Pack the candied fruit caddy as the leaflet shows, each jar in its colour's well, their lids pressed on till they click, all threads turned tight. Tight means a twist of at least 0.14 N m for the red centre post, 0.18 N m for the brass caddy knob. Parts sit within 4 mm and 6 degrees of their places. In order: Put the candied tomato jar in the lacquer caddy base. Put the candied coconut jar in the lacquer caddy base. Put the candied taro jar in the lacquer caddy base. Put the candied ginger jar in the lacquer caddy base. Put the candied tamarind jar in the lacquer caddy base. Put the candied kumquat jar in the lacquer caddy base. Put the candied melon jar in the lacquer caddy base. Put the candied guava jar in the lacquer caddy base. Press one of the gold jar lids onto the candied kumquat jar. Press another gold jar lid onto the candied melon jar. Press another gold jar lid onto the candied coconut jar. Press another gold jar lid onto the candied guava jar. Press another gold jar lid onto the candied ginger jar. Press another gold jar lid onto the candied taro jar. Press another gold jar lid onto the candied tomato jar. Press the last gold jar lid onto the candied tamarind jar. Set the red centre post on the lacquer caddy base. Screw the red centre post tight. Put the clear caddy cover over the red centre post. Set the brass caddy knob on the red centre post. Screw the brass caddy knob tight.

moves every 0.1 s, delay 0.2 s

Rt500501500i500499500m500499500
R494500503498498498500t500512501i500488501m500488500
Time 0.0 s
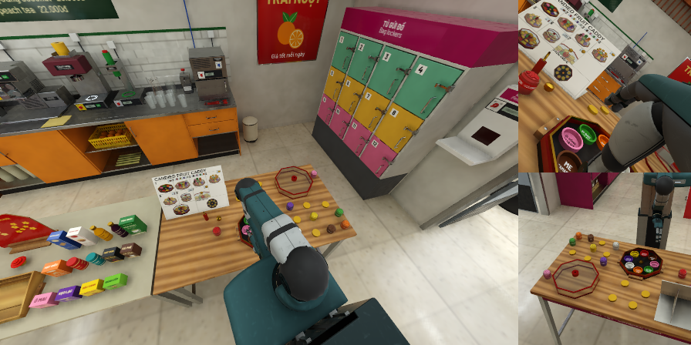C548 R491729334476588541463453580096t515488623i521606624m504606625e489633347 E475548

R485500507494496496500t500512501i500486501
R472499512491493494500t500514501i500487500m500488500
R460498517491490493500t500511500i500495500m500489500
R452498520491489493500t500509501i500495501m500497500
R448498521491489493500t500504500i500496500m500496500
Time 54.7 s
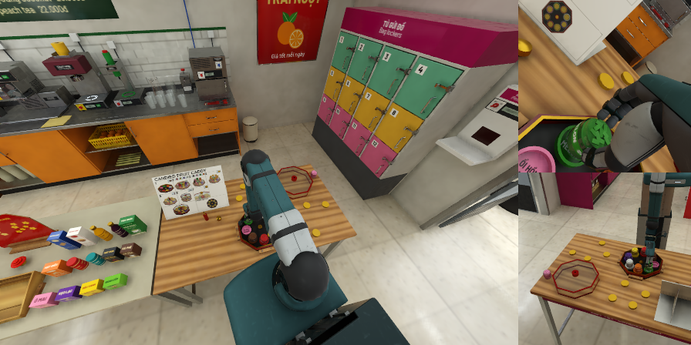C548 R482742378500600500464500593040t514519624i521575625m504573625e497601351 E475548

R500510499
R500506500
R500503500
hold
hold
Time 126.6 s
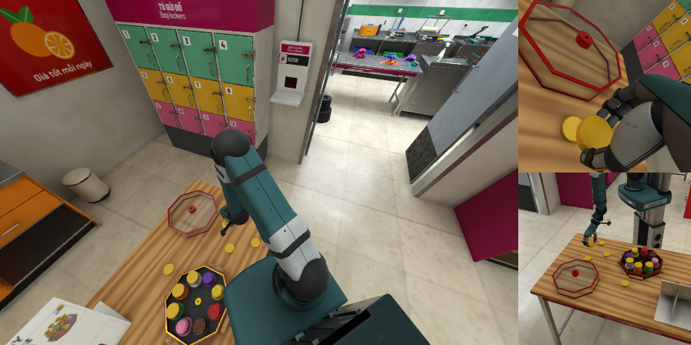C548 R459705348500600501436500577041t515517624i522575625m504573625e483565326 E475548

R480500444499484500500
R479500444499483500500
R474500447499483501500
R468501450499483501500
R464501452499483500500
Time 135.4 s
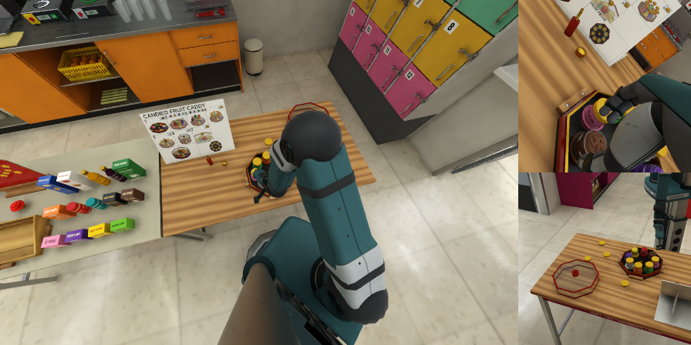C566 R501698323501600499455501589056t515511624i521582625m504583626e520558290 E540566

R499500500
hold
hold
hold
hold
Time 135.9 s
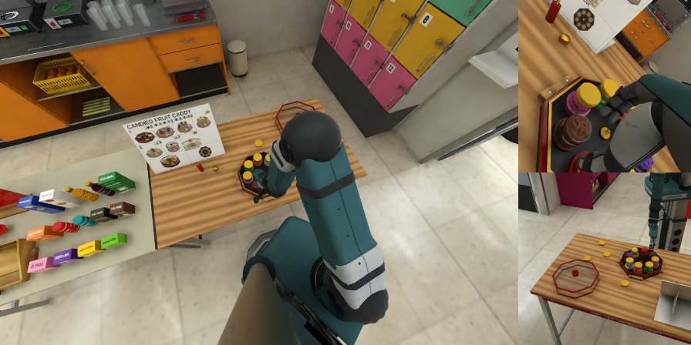C566 R501698323501600499455501589056t515511624i521582625m504583626e522558290 E540566

R503493502500501500500t500495500i500505500m500505500 B500500500
R509488505501503501500
R522493513501507501500
R535501522500510500500
R542508527500512500500
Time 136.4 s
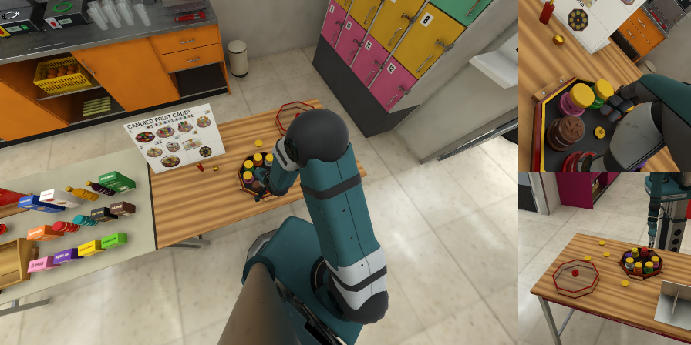C566 R503695325500600500458500591064t515507624i521587625m504587626e524556290 E540566

R544511528500513500500
R545512528500513500500
R545512528500512499500
R546512528500511499500
R546512528500511500500
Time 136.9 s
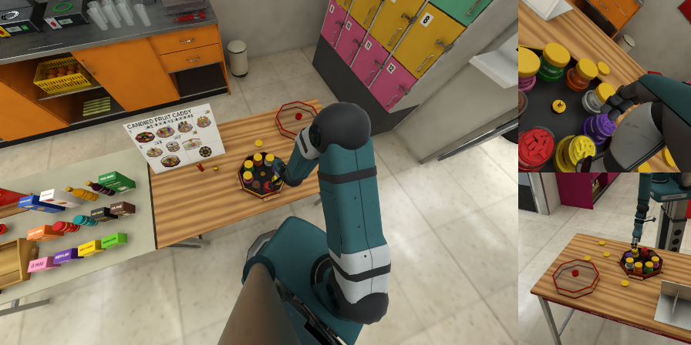C566 R525700339499600500479500598065t515507624i521587625m504587625e536560297 E540566

R546513528501511500500
R545513528501510500500
R545513527500510500500
R545514527500509500500
R542517525501508499500
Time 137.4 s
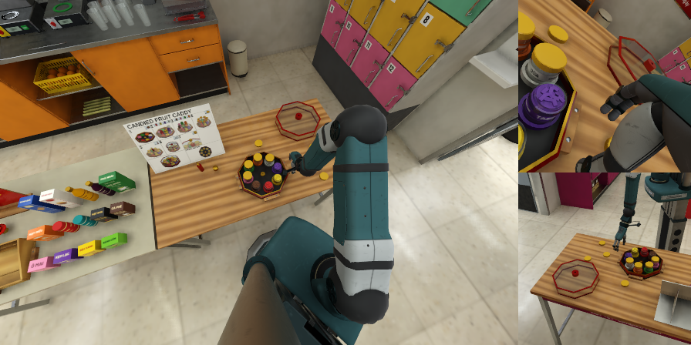C566 R547707354500600500499500600066t515507624i521587625m504587625e551568304 E540566

R537521522501507500500
R525522514500505500500
R513520506
R505512502
hold
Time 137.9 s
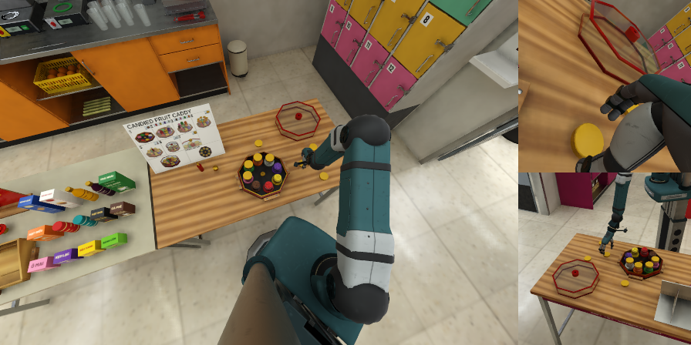C566 R564717365499600499511501599066t515507624i521587625m504587625e562580308 E540566

R501499500501500500500
hold
hold
R501508500t500506500i500494500m500495500
R501515501
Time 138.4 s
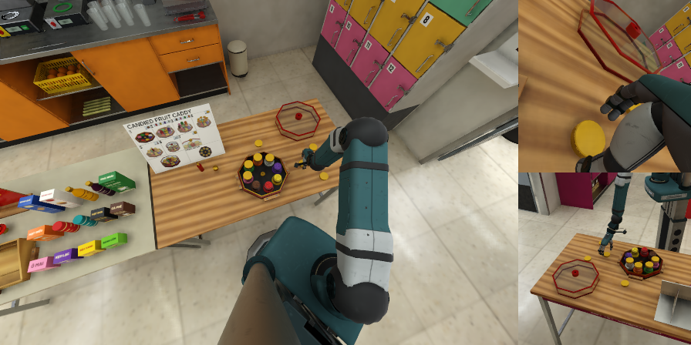C566 R565719365500600500511500599066t515507624i521587625m504587625e563583309 E540566

R501514500i500494500m500495500
R501506500t500504500i500494500m500495500
R500502499t500504500m500495500
R500500500t500504500i500495500m500495500
Rt500504500i500495500m500495500
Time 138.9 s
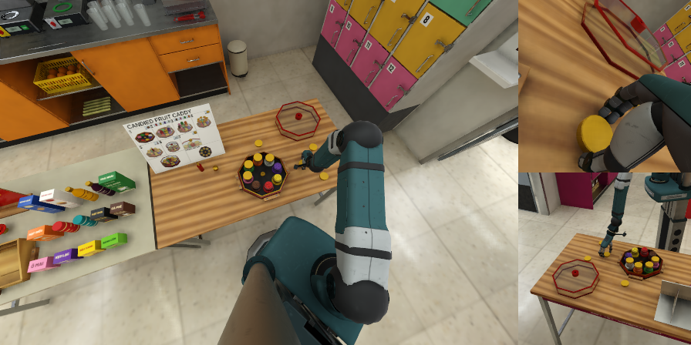C566 R565724365500600500512500599051t515513624i521579625m504580626e563587311 E540566

Rt500499500i500501500m500495500
Rm500495500
Rm500498500
Rt501511499i500493500m500498499
Rt502522496i500487498m500495498
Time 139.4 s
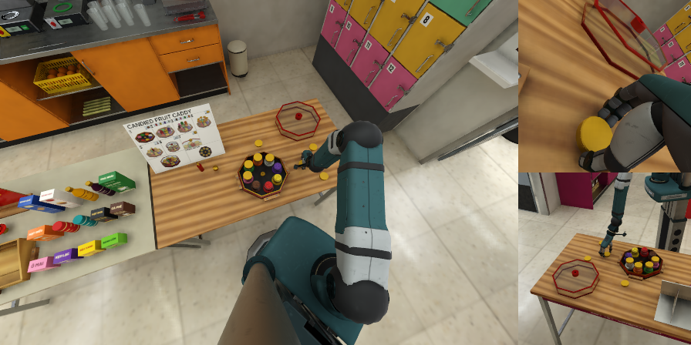C566 R565724366500600500512500599047t515513624i521578625m504573626e563587311 E540566

R500499500t502528494i500483497m500492497
R500496500m500491497
R500488499t501526494i499482496m500489497
R499479499
R496466497500499500500
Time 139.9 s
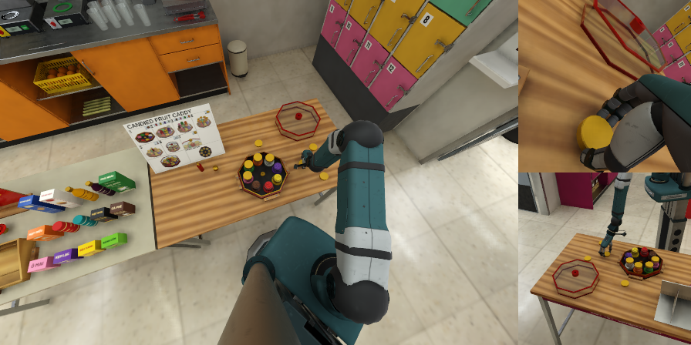C566 R565723366500600500512500599042t515517624i522575625m504573625e563587310 E540566

R490457493500498500500
R479457486500496500500t502525495i499486497m501491498
R469464479500494500500t502527493i499484496m501490497
R462477474499492500500
R457489471499491500500
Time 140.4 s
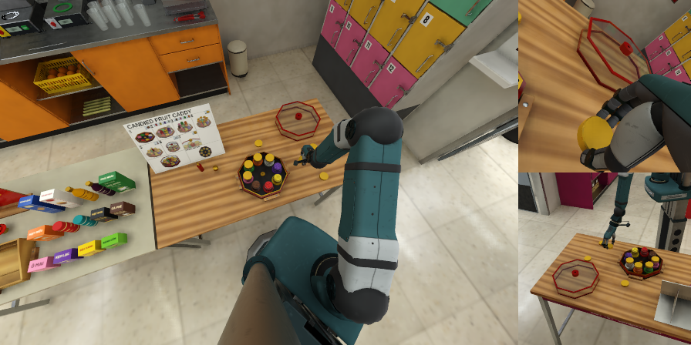C566 R559704361500600501507499600041t515517624i521574625m503573625e560570305 E540566

R454497469499490500500
R453500469500489500500
R453503470500488500500
R457506472500489500500
R468511479499492501500
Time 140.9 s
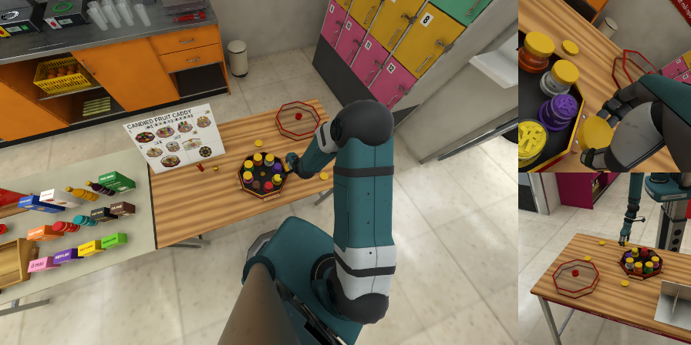C566 R537699345500600501489499599041t515517624i521574625m504573625e547561299 E540566

R481514488499496501500
R491510495t502524495i499486497m501491498
Rt501519497i499489498m501492498
R499500499
hold
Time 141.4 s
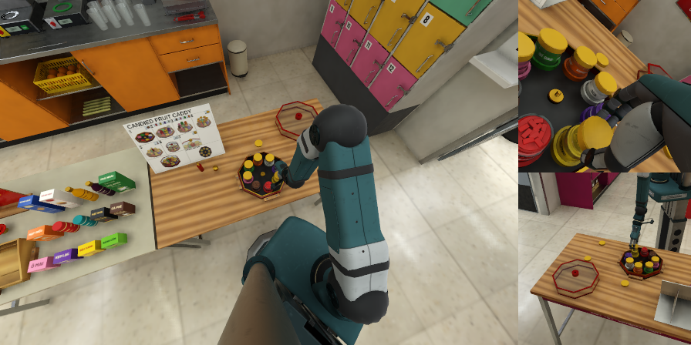C566 R526704338500600500479500598041t515517624i521574625m504573625e538564300 E540566

R499501500
R498503500500499500500
R498504499
R498505500
R499506500
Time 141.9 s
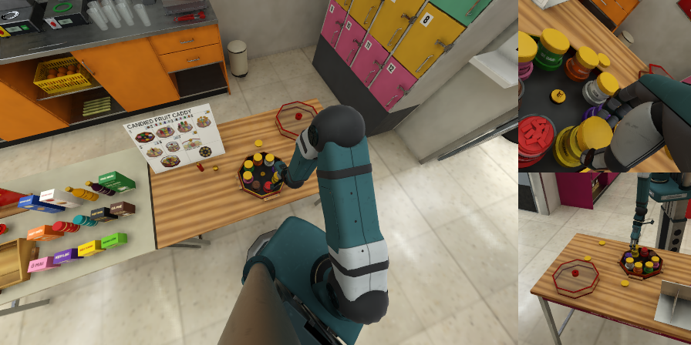C566 R525705338500600500478500598042t515517625i521574625m504573625e537565300 E540566

R500507500
R501508500
R501509500
R500509500
R500508500
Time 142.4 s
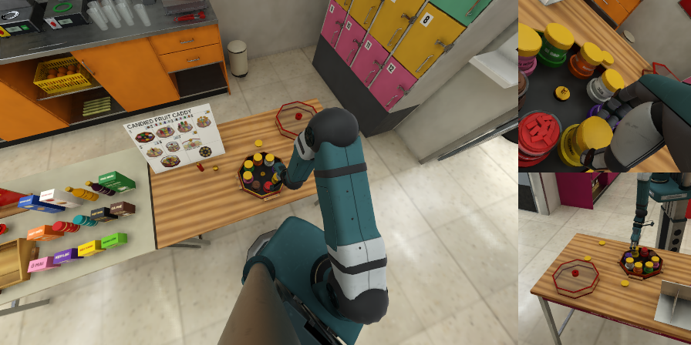C566 R525709338500600500478500598042t515517625i521574625m504573625e537568302 E540566

R500509499t502523495i499487497
R500508499t502526494i499486497m501491498
R500508499t503528493i499485497
Ri499484497
hold
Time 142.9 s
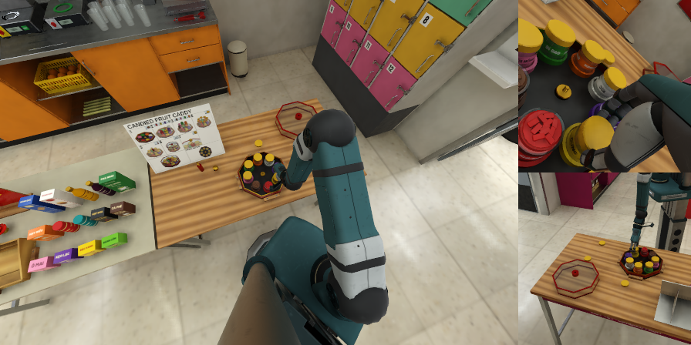C566 R525711338500600501478499598041t515516624i521573625m504573625e537570304 E540566

R500506499t502521496i499488497m500493498
R500504499t500507499i500496499m500497499
R500501499t500499500i500501500m500501500
R500500499t500497500i500503500m500503500
R500497499t500495500i500505500m500505500
R500489500t500494500i500508500m501509500
R499482503t501497500i500506500
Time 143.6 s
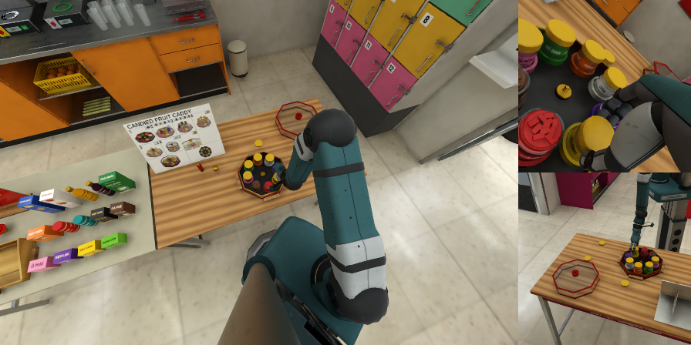C566 R525710338500600500478500598046t515514624i521575625m503575625e537570303 E540566

R494484516500499500500t501500500m500504500
R487489531500498500500
R482494543500498500500
R481498547500498500500
R480500548
